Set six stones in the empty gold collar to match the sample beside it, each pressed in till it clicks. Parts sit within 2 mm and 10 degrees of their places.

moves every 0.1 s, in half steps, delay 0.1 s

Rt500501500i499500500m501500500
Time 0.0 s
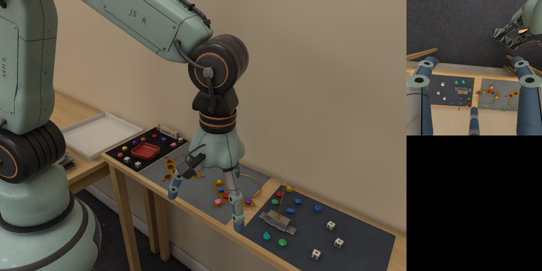C530 R506589353500600500456500590142t500418647i571541647m429541647e432491381

R502502503t500512500i490494500m510494500
R508504507500498500500
R514508512t500511499i491495499m509495499
R520510517500498500500t500507499i491495499m509495499
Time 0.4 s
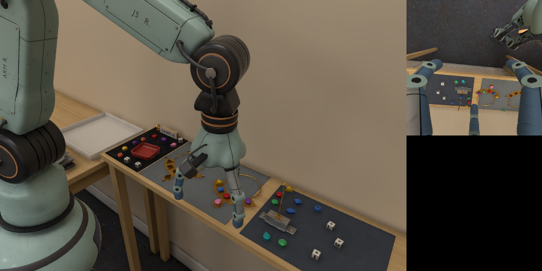C530 R508589354500600500455500589125t500429647i561535647m439535647e433492381

R525514524500496500500t500506500i490495500m510495500
R531516529t500505500i490494500m510494500
R535520531500496500500t500505500i489494500m511494500
R537520533t500507500i490494500m510494500
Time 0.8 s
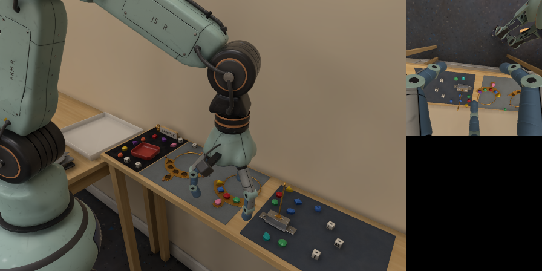C530 R514593359499600500453500588104t500437647i550529647m450529647e437493381

R538520534502496499500t500508500i490494500m510494500
R536520535t500509500i490494500m510494500
R535520534500498500500t500509500i490494500m510494500
R538520534500496500500t500509500i490494500m510494500
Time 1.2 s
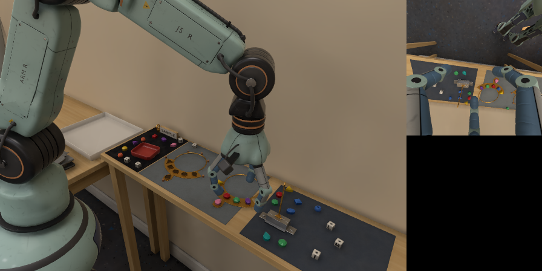C530 R522597366499600500451500587079t500447647i538522647m462522647e445496381

R538520534t500510500i490494500m510494500
R537520533500496497500t500512500i490494500m510494500
R538522534t500512500i489494500m511494500
R538520534500496500500t500512500i495497500m505497500
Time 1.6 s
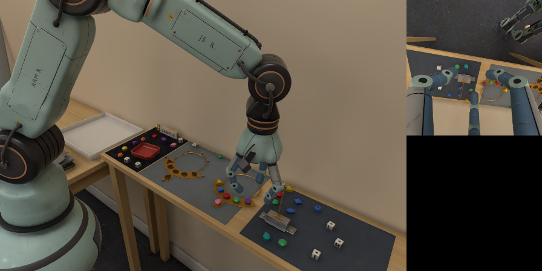C530 R530601373500600500448500586056t500457647i528516647m472516647e452501383

R538520534t500512500i495497500m505497500
R538520534502498499500t500506500i499499500m501499500
R536522535502496499500t500511496i483490493m517490493
R535522537t500505500i499499500m501499500
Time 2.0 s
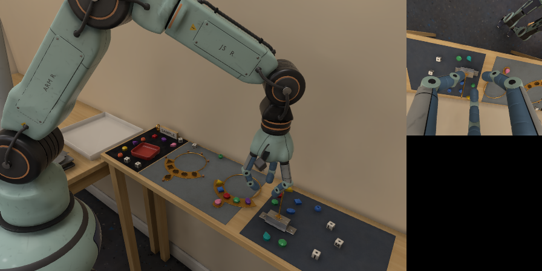C530 R539606381500600500446500584035t500472647i521512647m479512647e460506385

R535522537500496500500t500513496i485492493m515492493
R532524536t500522490i477487484m523487484
R530526537500496497500t500497501i506504502m494504502
R529526539t500490505
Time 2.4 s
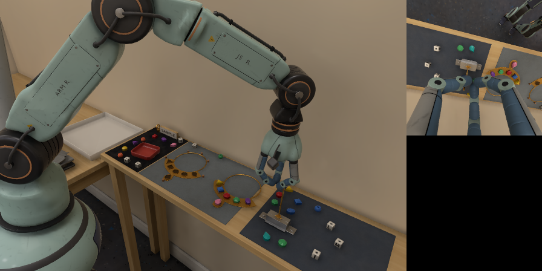C530 R546611388499600500444500583003t500486642i506504640m494504640e467512388

R526526538502498499500
R524528539500496500500
R523530540500496500500t500499500
R519532543502496499500
